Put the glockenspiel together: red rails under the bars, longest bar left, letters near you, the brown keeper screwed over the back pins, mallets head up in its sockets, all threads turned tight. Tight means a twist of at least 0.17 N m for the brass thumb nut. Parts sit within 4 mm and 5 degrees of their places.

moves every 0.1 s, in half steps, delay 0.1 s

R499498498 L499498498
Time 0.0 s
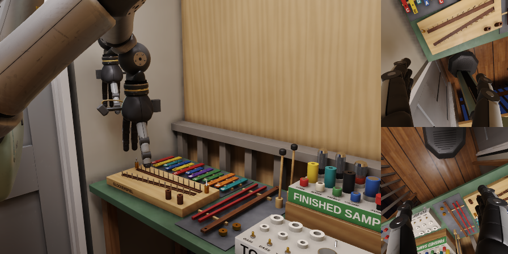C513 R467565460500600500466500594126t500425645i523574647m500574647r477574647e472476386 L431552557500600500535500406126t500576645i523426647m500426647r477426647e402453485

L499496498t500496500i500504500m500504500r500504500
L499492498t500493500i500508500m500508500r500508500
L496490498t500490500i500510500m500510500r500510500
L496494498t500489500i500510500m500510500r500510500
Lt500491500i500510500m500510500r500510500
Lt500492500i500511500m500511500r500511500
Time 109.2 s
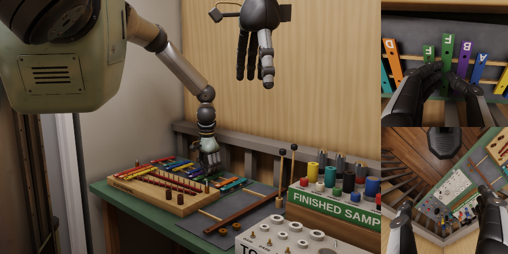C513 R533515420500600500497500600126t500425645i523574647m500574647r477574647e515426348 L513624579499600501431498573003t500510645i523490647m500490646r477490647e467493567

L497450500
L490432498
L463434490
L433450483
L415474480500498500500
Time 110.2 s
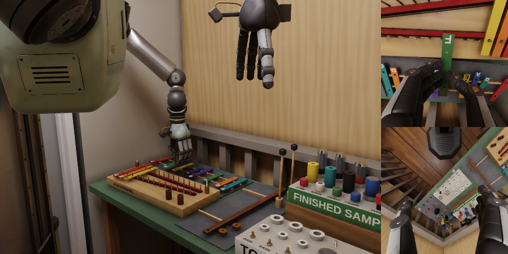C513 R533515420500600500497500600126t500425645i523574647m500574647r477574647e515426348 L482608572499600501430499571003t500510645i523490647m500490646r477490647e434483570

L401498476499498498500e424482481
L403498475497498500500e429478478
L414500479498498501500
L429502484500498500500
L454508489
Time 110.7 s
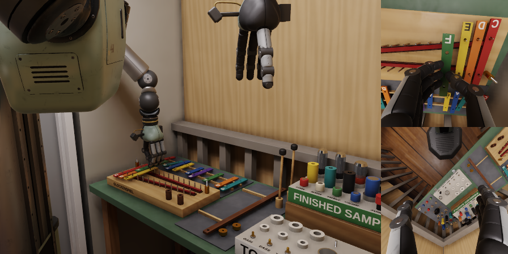C513 R533515420500600500497500600126t500425645i523574647m500574647r477574647e515426348 L457608566499600500428499570003t500510645i523490647m500490646r477490647e414477565

L481512493
L493510498
L497506500
hold
L497498497
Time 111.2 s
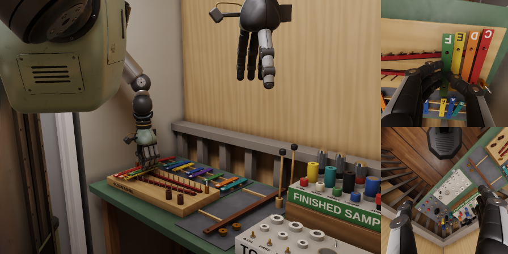C513 R534515420500600500497500600126t500425645i523574647m500574647r477574647e515426348 L453611565499600500428499570003t500510645i523490647m500490646r477490647e412476564

hold
hold
hold
hold
L500504497
L500512497
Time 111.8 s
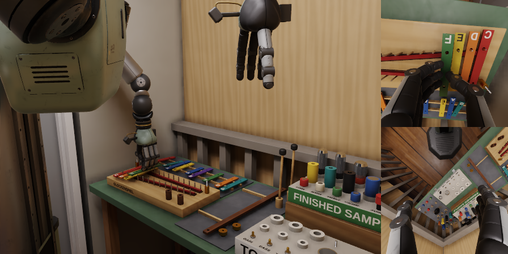C513 R533515420500600500497500600126t500425645i523574647m500574647r477574647e515426348 L453611565499600500428499570003t500510645i523490647m500490646r477490647e412476564

L500516497502498499500
L499518498
L499516498500500500500e526502509
L497512497e526500509
L497506497e522500508
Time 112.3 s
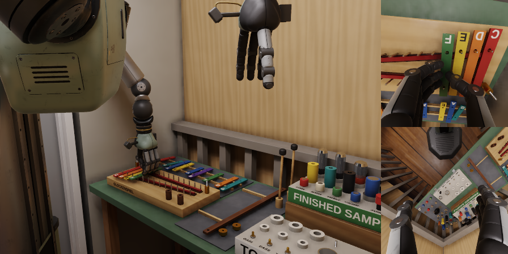C513 R533515420500600500497500600126t500425645i523574647m500574647r477574647e515426348 L453616565499600500428499569003t500510645i523490647m500490646r477490647e417478566

L497502497e518498506
hold
hold
hold
hold
Lt500494497i500503499m500502499r500504498
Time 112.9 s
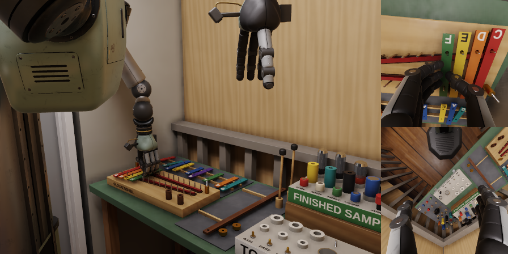C513 R533515420500600500497500600126t500425645i523574647m500574647r477574647e515426348 L454616565499600501428499569003t500511645i523490647m500490646r477490647e420477567

Lt500500499i500499499m500499500r500499499
Lt500505500i500496500m500496500r500496500
Lt500506500r500496500
L499500498t500507500r500496500
Lt500506501r500498500
Lt500505501
L497496500
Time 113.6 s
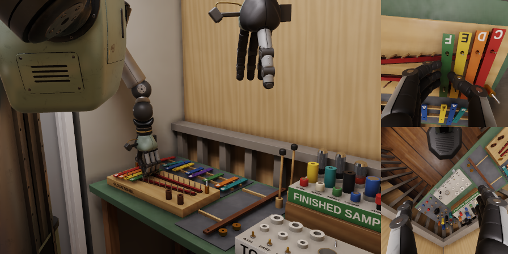C513 R533515420500600500497500600126t500425645i523574647m500574647r477574647e515426348 L453617565499600500428499569012t500516644i523486647m500486646r477486647e420477567

L497486500
L502476499
L526472494t500499500
L555474488t500498500
L581484484500502500500
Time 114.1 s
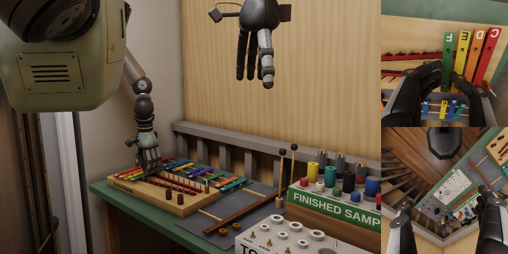C513 R533515420500600500497500600126t500425645i523574647m500574647r477574647e515426348 L456613565499600500428499569015t500518645i523486647m500486646r477486647e418476566

L596494484
L604500483500502500500t500499500
L604500483
L597498481500502500500
L599496481
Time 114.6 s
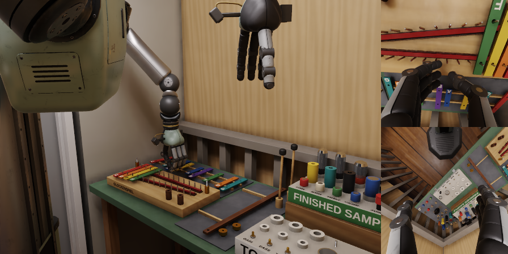C513 R534515420500600500497500600126t500425645i523574647m500574647r477574647e515426348 L482611561499600500429499570013t500516645i523486647m500486646r477486647e435482570

L601498483501502502500
L604498480
L601498483500502500500
L601498483502502499500
L601498483502502499500e594514478
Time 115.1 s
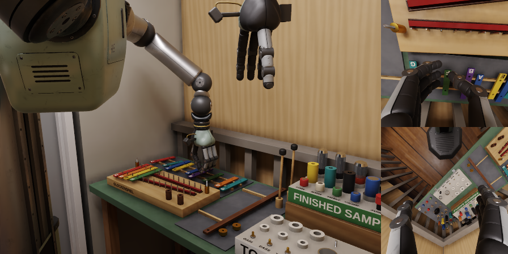C513 R533515420500600500497500600126t500425645i523574647m500574647r477574647e515426348 L510612557499600501430499571013t500516645i523486647m500486646r477486647e459489570

L596502484
L586514485500502500500
L566528486
L538528492
L510522497
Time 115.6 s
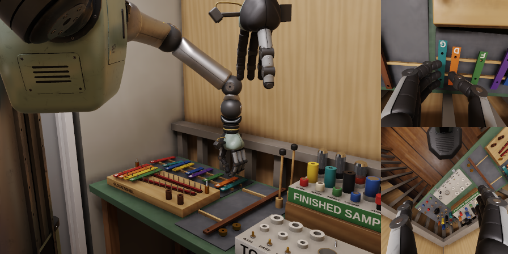C513 R534515420500600500497500600126t500425645i523574647m500574647r477574647e515426348 L535615553498600501431498572013t500516645i523486647m500486646r477486647e482494562

L497514500
L496506498
L497502497
hold
hold
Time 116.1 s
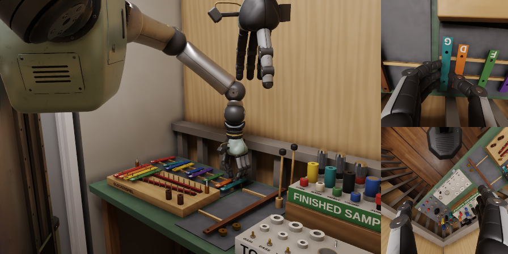C513 R533515420500600500497500600126t500425645i523574647m500574647r477574647e515426348 L537619553499600501431498573013t500516645i523486647m500486646r477486647e484496560

hold
hold
hold
hold
L497508500
